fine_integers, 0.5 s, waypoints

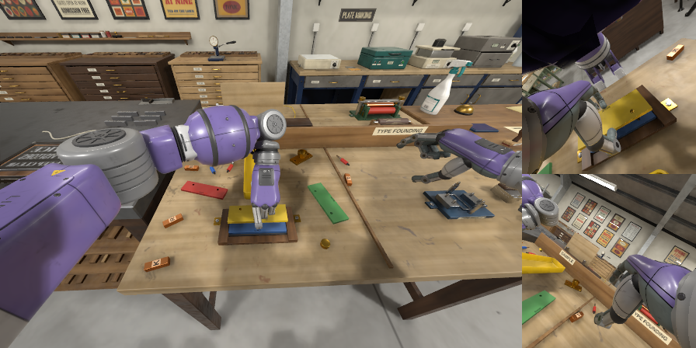R 500 -353 1056, 56 25 -79, 72 32 61, 47, tips 16 4 124, 15 89 124, 6 43 74, -10 40 66. L 443 5 926, -1 4 -100, 100 3 -1, 28, tips 17 -19 107, 17 -77 109, 6 -45 63, -10 -43 56. Base. Head 0 42. Camera 174 0 1308, 74 0 -67, 0 -100 0
49964,-35305,105604,14583,22495,7666,4674,1559,440,12376,1518,8901,12398,642,4326,7446,-994,4006,6550,44250,528,92557,-21618,-22299,-396,2750,1671,-1852,10739,1677,-7735,10855,640,-4470,6280,-994,-4265,5593,0,0,0,-15,7316

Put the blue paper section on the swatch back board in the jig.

49960,-35299,105604,14582,22495,7666,4715,1561,429,12374,1519,8918,12398,643,4327,7457,-993,3980,6477,44247,556,89822,-21624,-22297,-403,1241,1698,-3264,10261,1875,-6196,10336,641,-4477,6282,-992,-4268,5586,-25,-16,3,-20,7311
